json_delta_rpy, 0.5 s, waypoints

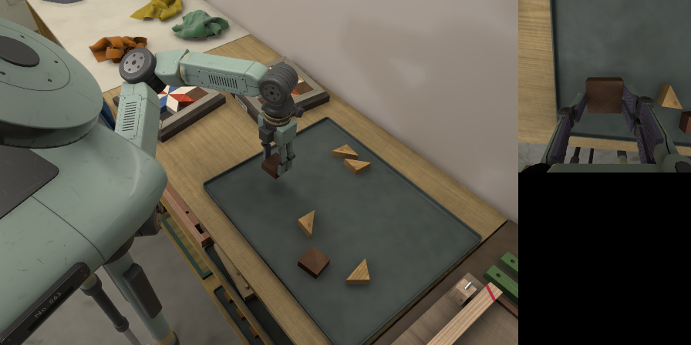R 579 -154 108, 0 0 -100, -23 -97 0, 54. Base. Camera -35 -512 882, 54 36 -76, 55 -83 -1

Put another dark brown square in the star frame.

{"arm": {"position": {"x": 14.6, "y": 204.5, "z": 0.0}, "rotation": {"roll": 0.1, "pitch": 0.4, "yaw": 1.6}, "grip": 0.38}, "base": {"forward": 0.1, "left": -0.2, "turn_left": 0.0}}
